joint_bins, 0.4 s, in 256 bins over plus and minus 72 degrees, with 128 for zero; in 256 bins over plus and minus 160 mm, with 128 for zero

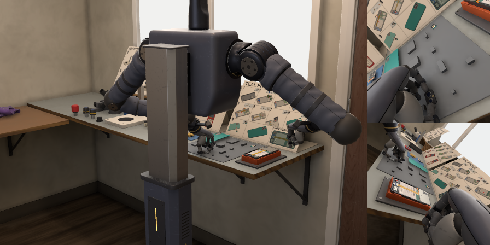R joints 15 56 -39 111 90 -38 -48, 437 -156 922, 13 30 -95, 39 86 33, 0, tips 21 44 80, 17 48 124, 6 43 74, -10 40 66, -22 39 60. L joints -4 52 -42 121 -2 -58 63, 376 231 822, 2 0 -100, -100 1 -2, 14, tips 18 -26 106, 18 -67 108, 6 -44 67, -10 -41 59, -22 -41 54. Torso joints 800. Base. Camera -1154 -1012 1479, 72 65 -25, 67 -75 -1

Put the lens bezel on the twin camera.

128 128 128 128 128 128 128 0 128 128 128 128 128 128 128 128 128 128 128 128 128 128 128 130 126 128 130 130 124 126 0 128 128 128 128 128 128 128 128 128 128 128 128 128 128 128 128 128 128 128
